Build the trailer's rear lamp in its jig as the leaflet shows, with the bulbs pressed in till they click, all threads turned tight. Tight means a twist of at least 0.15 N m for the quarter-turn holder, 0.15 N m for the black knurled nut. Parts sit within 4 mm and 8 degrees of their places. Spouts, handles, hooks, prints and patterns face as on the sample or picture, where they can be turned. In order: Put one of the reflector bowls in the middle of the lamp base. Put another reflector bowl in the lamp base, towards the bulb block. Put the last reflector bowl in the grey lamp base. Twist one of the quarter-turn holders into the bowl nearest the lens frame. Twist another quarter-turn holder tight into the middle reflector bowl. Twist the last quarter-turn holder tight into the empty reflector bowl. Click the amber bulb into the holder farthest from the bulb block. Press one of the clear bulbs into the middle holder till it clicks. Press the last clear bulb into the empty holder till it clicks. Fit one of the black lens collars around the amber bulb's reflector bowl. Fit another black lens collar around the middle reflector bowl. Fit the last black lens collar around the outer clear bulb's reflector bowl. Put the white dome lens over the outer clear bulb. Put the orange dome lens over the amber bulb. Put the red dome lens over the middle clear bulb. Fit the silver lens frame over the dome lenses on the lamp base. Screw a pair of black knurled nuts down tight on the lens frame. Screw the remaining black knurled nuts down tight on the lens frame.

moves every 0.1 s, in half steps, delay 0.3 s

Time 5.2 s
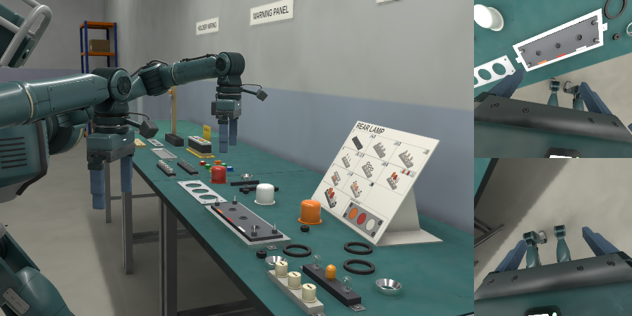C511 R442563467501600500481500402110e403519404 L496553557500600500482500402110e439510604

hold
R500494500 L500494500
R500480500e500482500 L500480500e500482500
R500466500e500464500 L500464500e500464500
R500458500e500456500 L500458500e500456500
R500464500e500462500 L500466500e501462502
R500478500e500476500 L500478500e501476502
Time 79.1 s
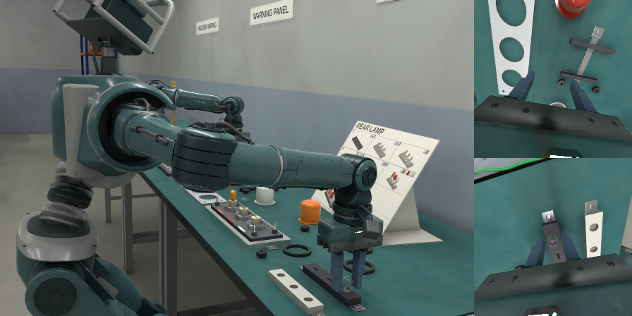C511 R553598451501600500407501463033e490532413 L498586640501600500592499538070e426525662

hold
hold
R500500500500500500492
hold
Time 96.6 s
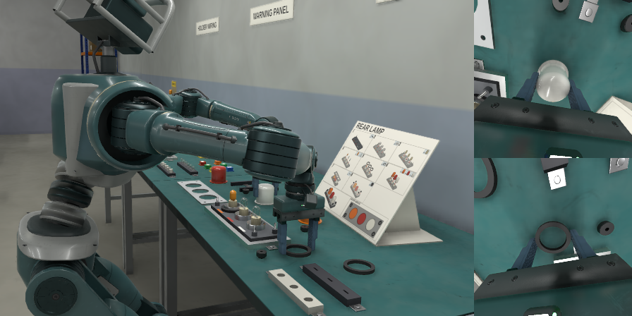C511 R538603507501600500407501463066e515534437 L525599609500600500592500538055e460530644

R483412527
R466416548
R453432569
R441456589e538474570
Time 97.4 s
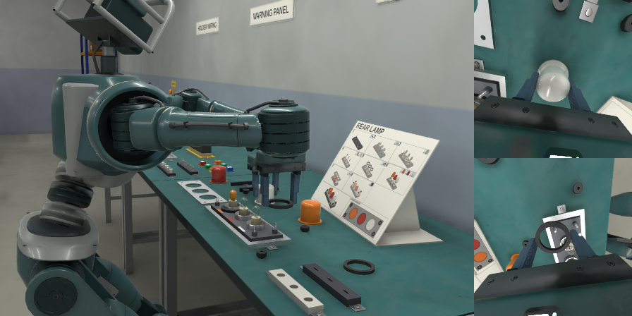C511 R526579524501600499407501463066e521525447 L525599609500600500592500538055e460530644

R447510581
R459520561
R471530541
R486544521
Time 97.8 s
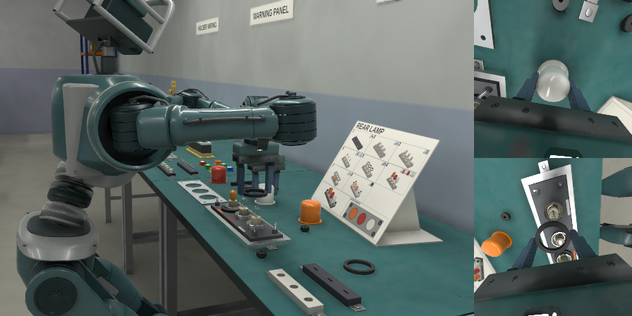C511 R512579544501600499407501463066e527523469 L525599609500600500592500538055e460530644

R498554507
R500550500
R499536498
R500518500
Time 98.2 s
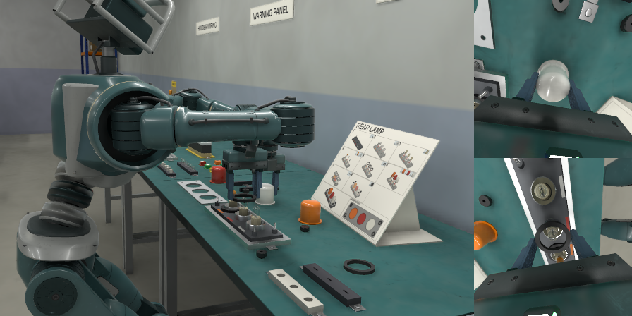C511 R507586552501600500407500463066e528526480 L525599609500600500592500538055e460530644

hold
hold
hold
R500504500
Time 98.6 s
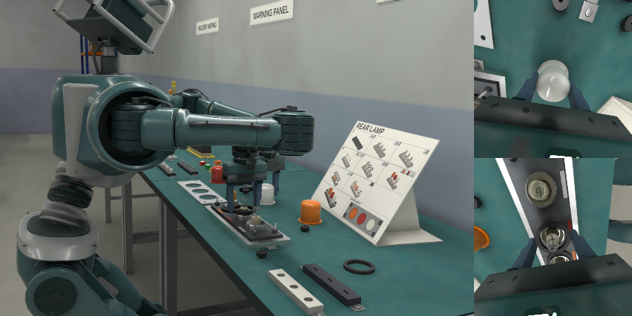C511 R507593552501600500407501463066e529531481 L525599609500600500592500538055e460530644

R500512500
R500516500499500498500
R500518500
R500518500
R500518500
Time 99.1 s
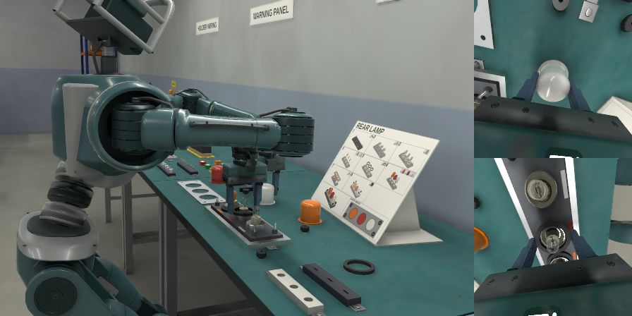C511 R507595552501600500407501463066e529531481 L525599609500600500592500538055e460530644

R500512500
hold
hold
R500502500500500500511
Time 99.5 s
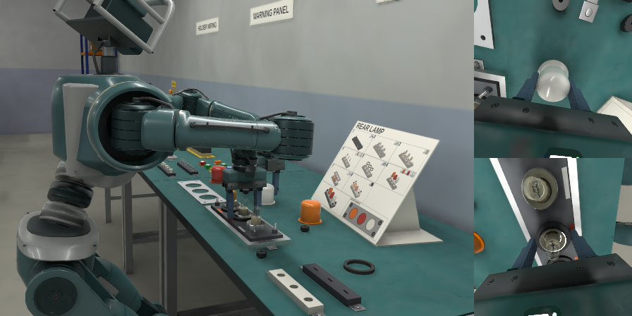C511 R507598552501600499407501463066e528533481 L525599609500600500592500538055e460530644

hold
R500502500
hold
R500488500
R500466500e502474496
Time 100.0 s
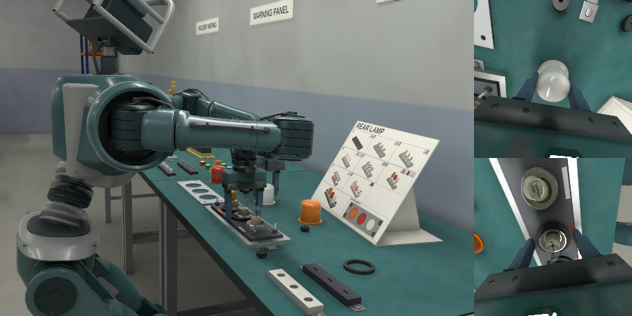C511 R507598552501600499407501463077e528534481 L525599609500600500592500538055e460530644

R500444500
R500430500
R505432493500500500504
R515444483
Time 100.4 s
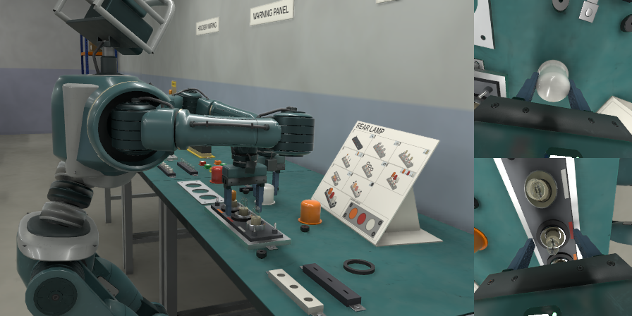C511 R507594552501600499407501463077e529531481 L525599609500600500592500538055e460530644

R534462462
R556478442
R571490422
R578498415
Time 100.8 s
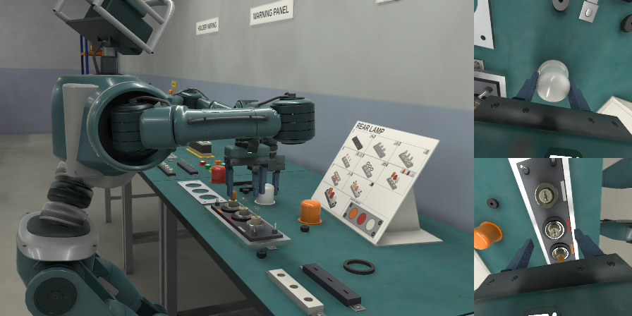C511 R509581549502600500407501463081e528524478 L525599609500600500592500538055e460530644

R582500411500500500500
R584500407
R583500408e468498425
R584500409
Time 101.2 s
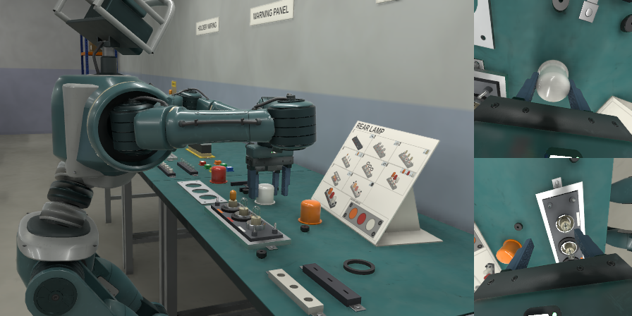C511 R525579533501600500407501463081e526524461 L525599609500600500592500538055e460530644

R584500409
R583500408
R582506411500500500500
R582514411
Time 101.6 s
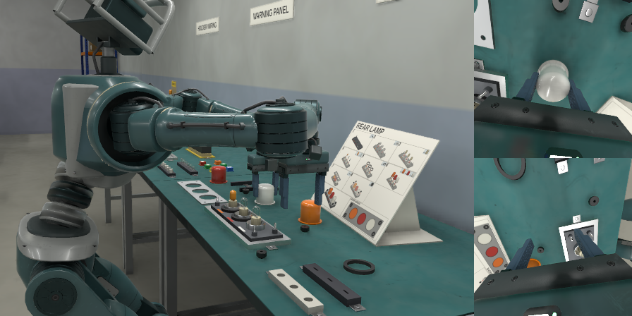C511 R543578514501600500407501463081e520525444 L525599609500600500592500538055e460530644

R574532417
R560550434
R542562453
R526564474e500514500
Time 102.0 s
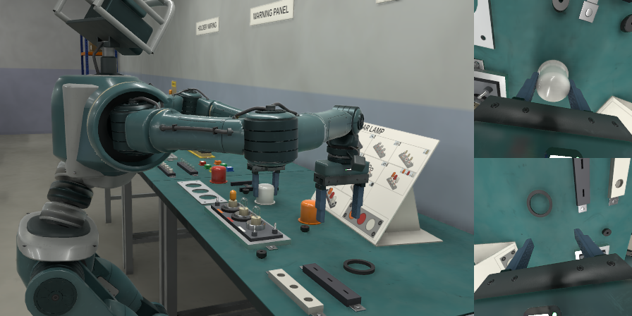C511 R560580495500600500407500463081e515527436 L525599609500600500592500538055e460530644

R513556487e504510505
R505542496
R502526499
R500512500
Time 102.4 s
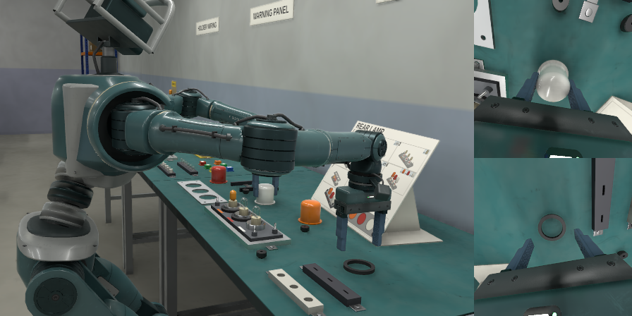C511 R568593487500600500407500463081e514531435 L525599609500600500592500538055e460530644

hold
hold
hold
hold
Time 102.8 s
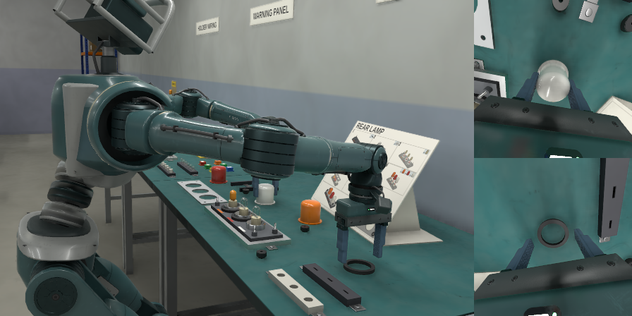C511 R569598486500600500407500463081e514532436 L525599609500600500592500538055e460530644

R501512502
R501524502
R500526500
R500518500500500500483
R500510500
hold
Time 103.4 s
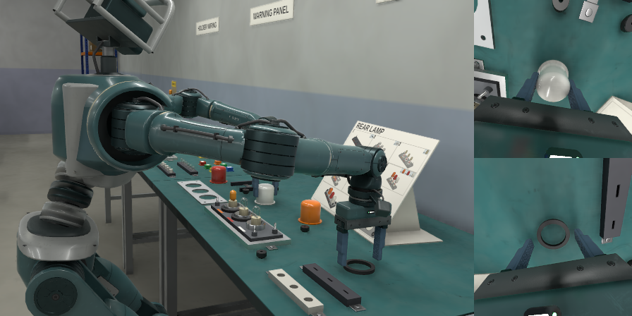C511 R569600487500600500407500463081e515533436 L525599609500600500592500538055e460530644

hold
R498496501
R498476501
R495452504500500500496
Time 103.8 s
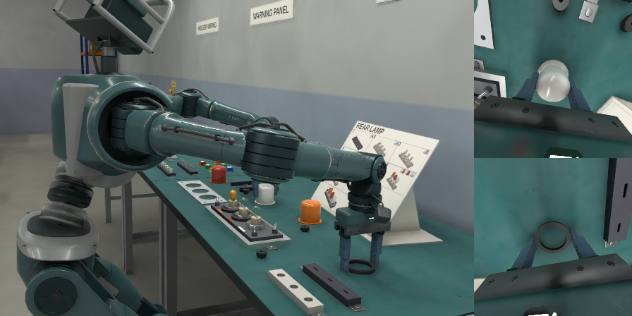C511 R569603487500600500407500463066e515534436 L525599609500600500592500538055e460530644

R483426514
R469412528
R446416548
R429432565
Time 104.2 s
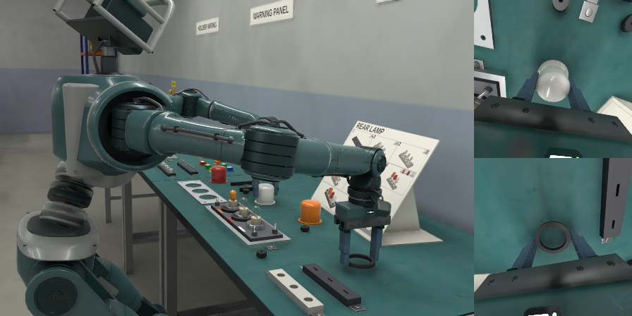C511 R568598487501600500407501463066e514532436 L525599609500600500592500538055e460530644

R417456575e508478514
R410474583 Le503496500
R408490584
R407498585
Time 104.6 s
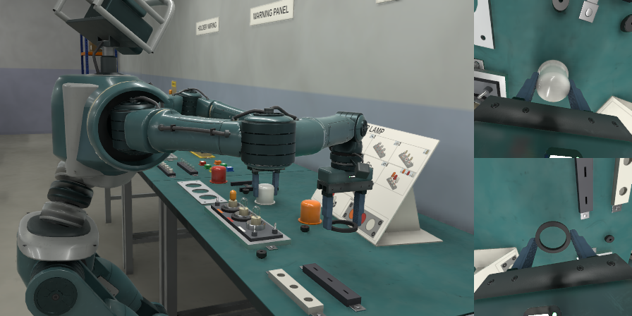C511 R558581496501600500407501463066e514528435 L525599609500600500592500538055e460530644

R406502584
R407500582
R415504576
R429510565
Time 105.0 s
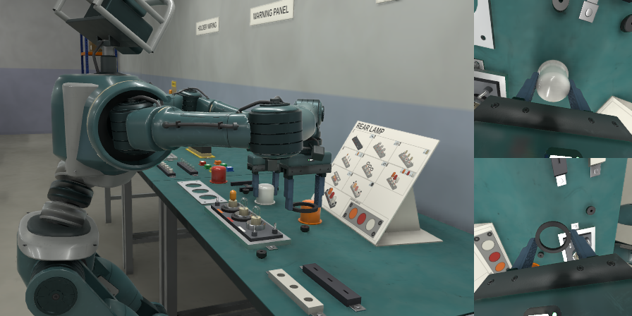C511 R538578513501600500407501463066e518524441 L525599609500600500592500538055e460530644

R445520550
R460530537
R479546519
R495556507
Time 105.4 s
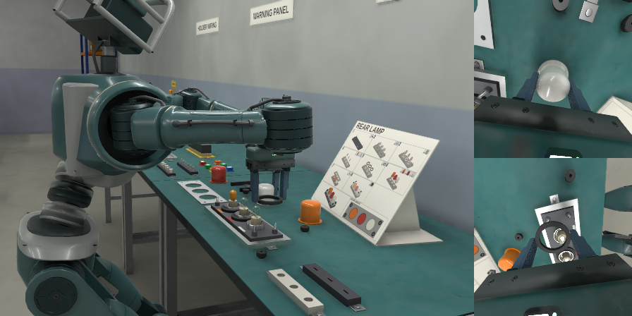C511 R520579528501600500407501463066e524524454 L525599609500600500592500538055e460530644

R500552500
R500536500
R500518500
hold
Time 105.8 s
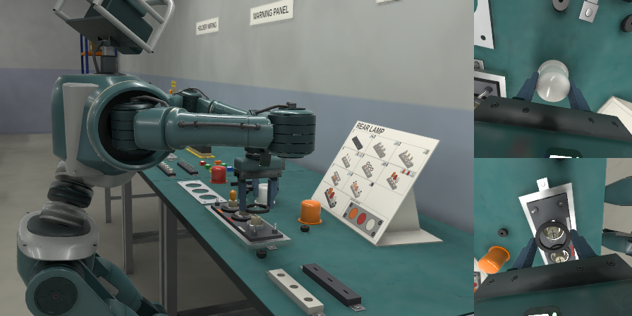C511 R515588533501600500407501463066e526529460 L525599609500600500592500538055e460530644

hold
hold
R502506499
R502512499
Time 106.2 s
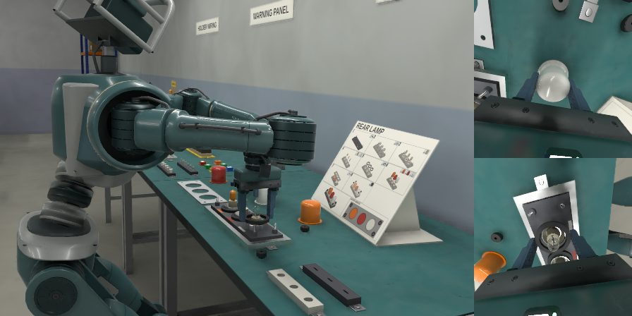C511 R515593533501600500407501463066e526531460 L525599609500600500592500538055e460530644

R500516500
R500518500
R500522500
R500528500e501506507
R500524500
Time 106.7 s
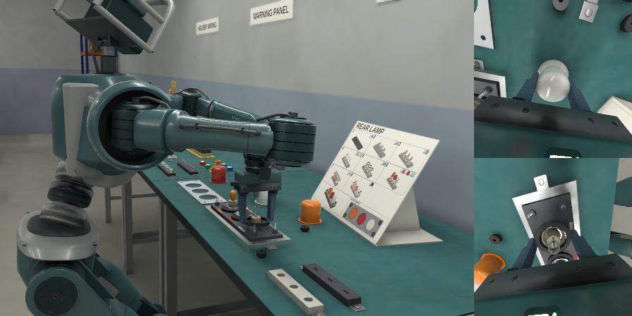C511 R515594533501600500407501463066e526532460 L525599609500600500592500538055e460530644

hold
hold
R500502500498500501511
hold
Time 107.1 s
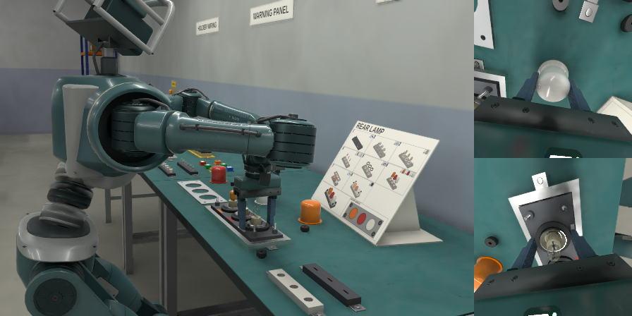C511 R515598533501600500407501463066e526533460 L525599609500600500592500538055e460530644

hold
R499500498500500500500
R499496498
R500478500
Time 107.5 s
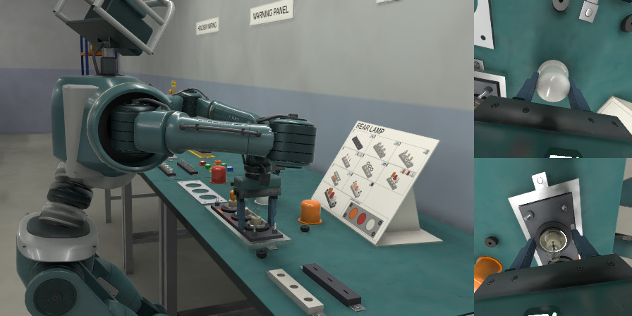C511 R515598533501600500407501463076e526533460 L525599609500600500592500538055e460530644

R501456502
R500436500
R502430499 L500496500
R508438491 L500476497
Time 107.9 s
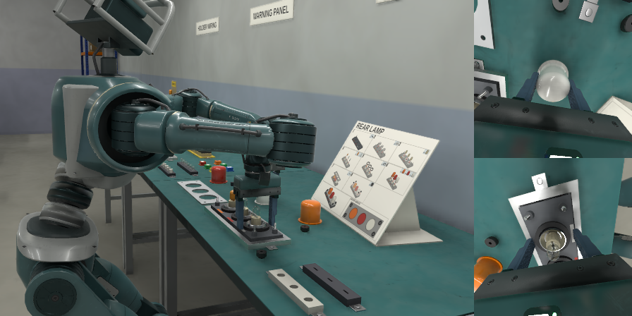C511 R515597533501600500407501463077e526532460 L525599609500600500592500538055e460530644

R519454479500500500494 L499450493
R539470456 L496424475
R558482435 L494410454e510452487
R573492418 L490414424e520448474
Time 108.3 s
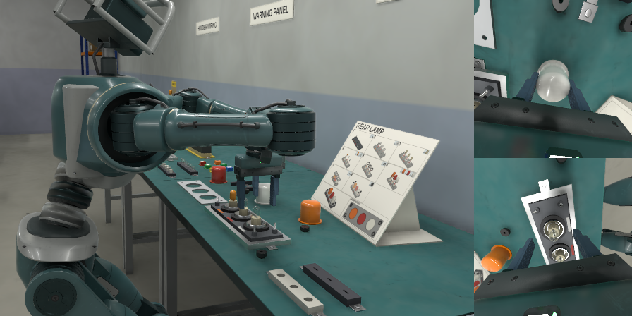C511 R516583533501600500407501463077e525526458 L525597609500600500592500538055e460529644

R579500410 L485432399
R583502408 L482458381
R582500411500500500500 L482476376
R581500412e469498458 L481490371
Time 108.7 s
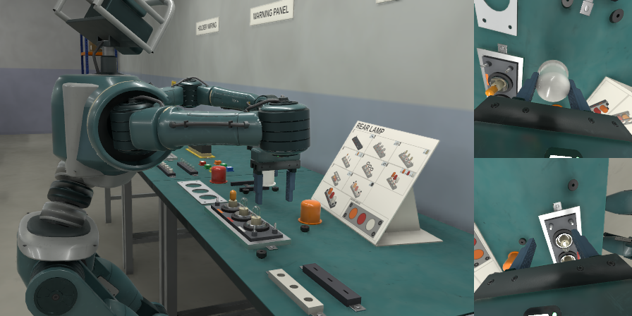C511 R527578521501600500407501463071e520525446 L524580600501600500592499538055e462520642

R579500413 L482498373
R574502417 L481500371
R566506426 L482500373
R555514440 L483504383
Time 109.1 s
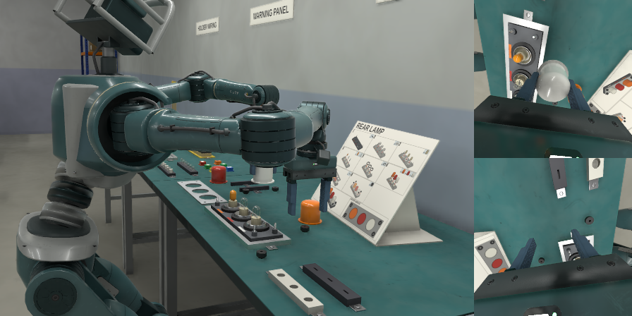C511 R544579502500600500407500463071e513526434 L521574574500600500592500538055e471516630

R542520453 L484508394
R524526473 L489518419
R511524488 L492528442
R503516497 L495546471
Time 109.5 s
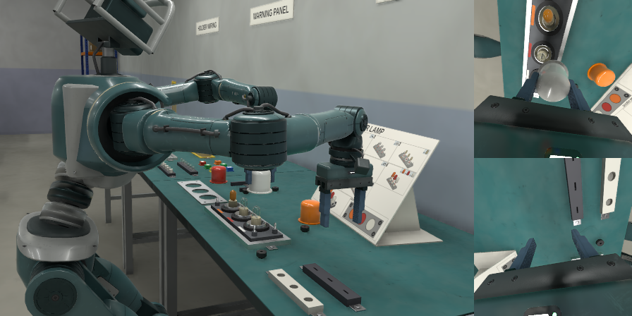C511 R559580486500600500407500463071e509527429 L517574547500600500592500538055e480515612

L498556488
L500552500
L501538502
L501520502
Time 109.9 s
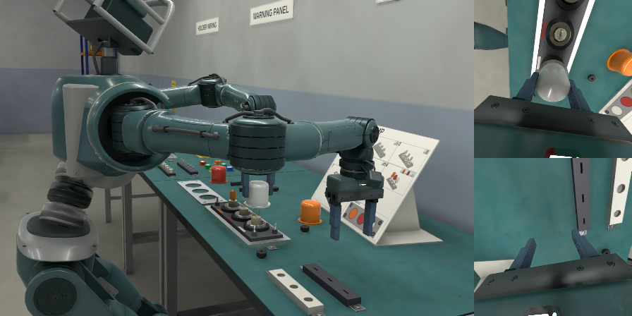C511 R562584482501600500407501463071e509529429 L515580534500600500592500538055e483518601

L500506500
hold
hold
L499506498502500499500
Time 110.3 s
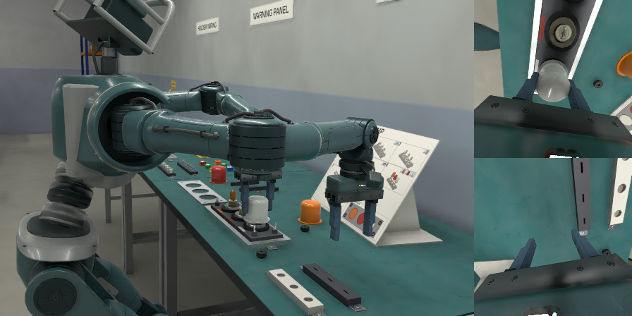C511 R562585482501600500407501463071e509529429 L515589534500600500592500538055e484523601

L499512498
L497516500
L498518501
hold
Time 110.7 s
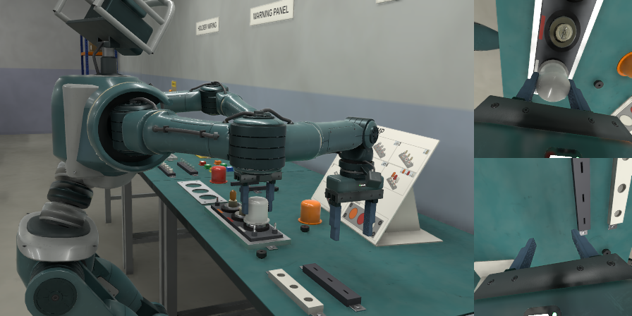C511 R562584483501600500407501463071e509529429 L515589533501600500592499538055e484523601

hold
hold
L500502500500500500511
hold
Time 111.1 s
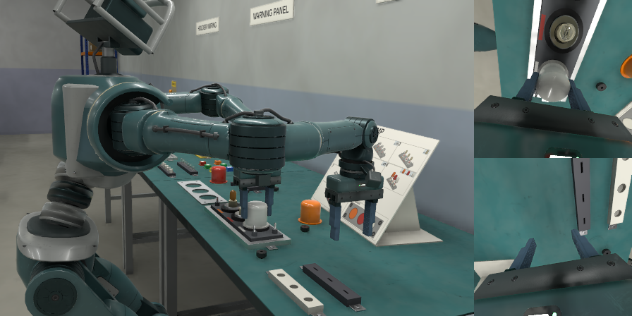C511 R562584483501600500407501463071e509529429 L515592533501600501592499538055e484524601

hold
hold
R499492508 L500486500
R498480522 L500464500
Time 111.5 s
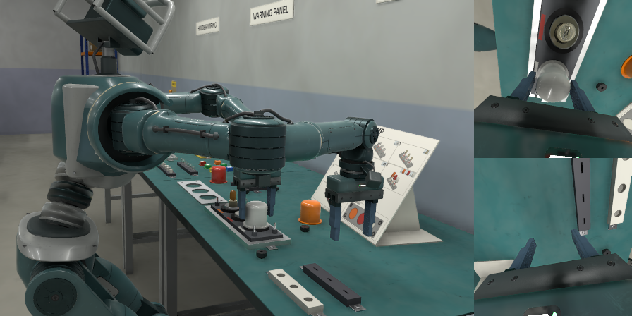C511 R562585483501600500407501463071e509529429 L515592533501600501592499538066e484524601

R496476549 L500446503
R493480577 L499442511
R492488602e543486560 L494450533500500500504
R491496613 L487468567
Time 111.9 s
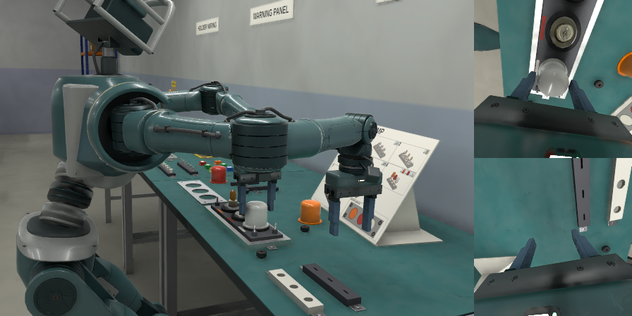C511 R562582486501600500407501463071e510528430 L515587533501600501592499538066e484523601

R490498618 L481482598
R488500620 L477492618e459490605
R490500618 L476498627e447492609
R490502618 L474502631e436498608
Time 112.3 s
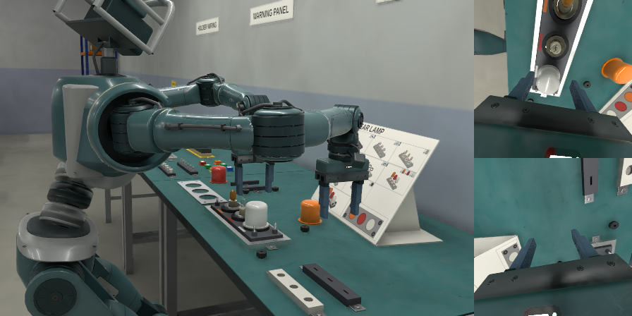C511 R560580507501600500407501463071e518526442 L513578543501600500592499538070e481517608

R490502618 L474502631e428504602
R490500618 L475500628e422504591
R491500613 L475500628
R490504603 L474502631
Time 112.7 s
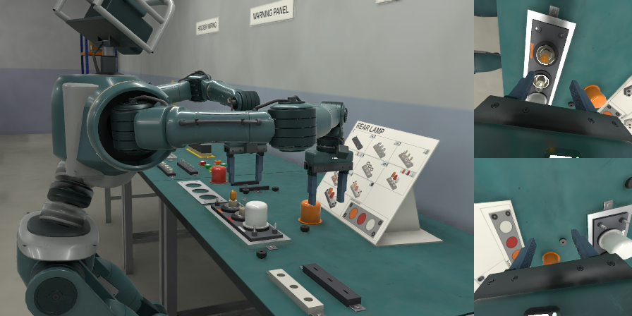C511 R557580532501600500407500463071e526525461 L507578570501600500592499538070e470516631

R493508587 L476500630
R494514569 L475500628
R495520548 L475500628500500503500
R499524527 L474500631e414510536
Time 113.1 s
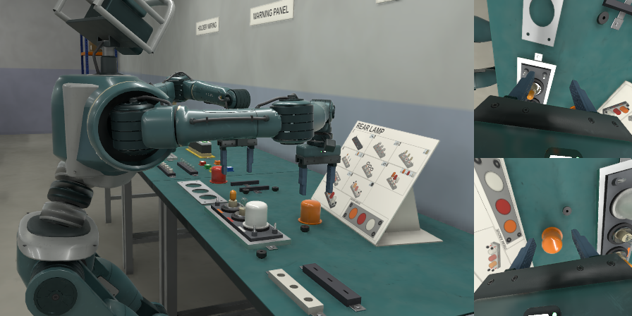C511 R555580555501600500407500463071e528525483 L501578598501600500592499538070e451518650

R500520510 L476500630e417506528
L475500628e422508521
L474500631e433514516
L476500630e442512511
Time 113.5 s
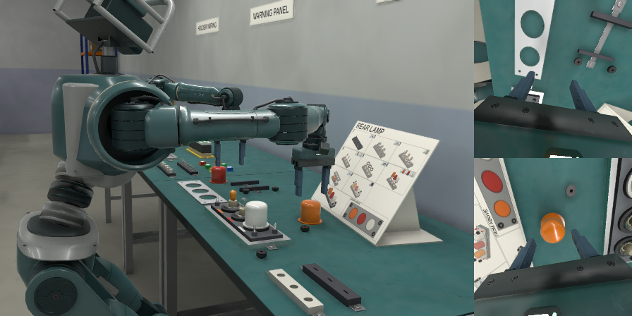C511 R554584564501600500407501463071e527527494 L496578625500600499592500538070e431521660

L478502626e454508506
L477506618e467506504
L481516600
L484530579
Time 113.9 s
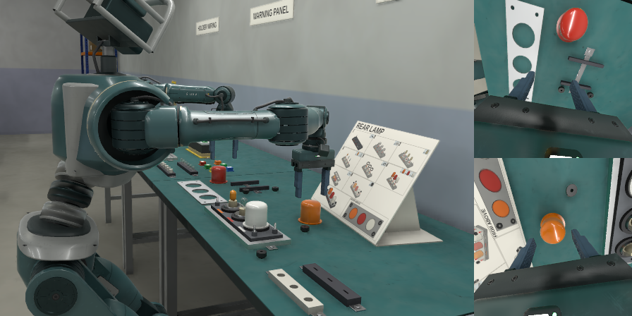C511 R554585564501600500407501463071e527528494 L490578653500600500592500538070e416523663

L490538552
L496536524
L499526506
L500512500
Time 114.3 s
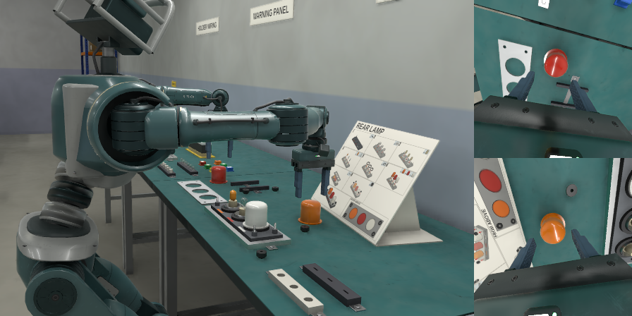C511 R554585564501600500407501463071e527528494 L485583672500600500592500538070e411525664

hold
L500500500
hold
R500508500 L501508502
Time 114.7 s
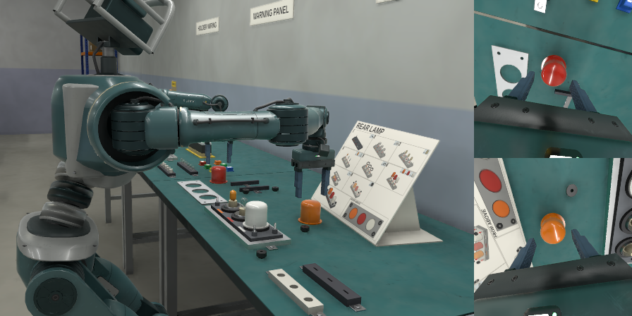C511 R554585564501600500407501463071e527528494 L485587674500600500592500538070e411526664

R501522502 L503520503
R501532502 L503530503
R500532500 L501532502
R499532498 L500532500
R500530500 L500530497
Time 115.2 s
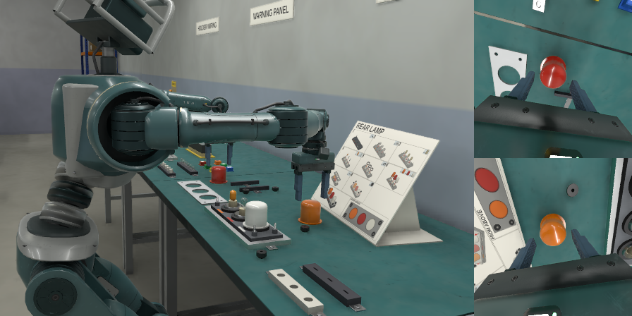C511 R554588564501600500407501463071e527529494 L485590675500600500592500538070e411527664

R501528502 L500530497
R500526500 L500524500
R500518500500500500483 L500516500500500500483
L500508500
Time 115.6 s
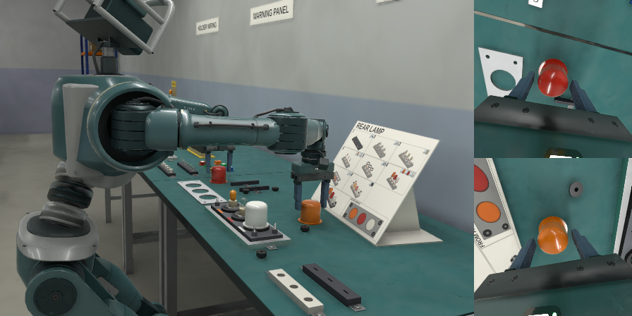C511 R554594564501600500407501463071e527533495 L485597674500600500592500538070e412529664

hold
hold
R497488500500500500497
R496466501
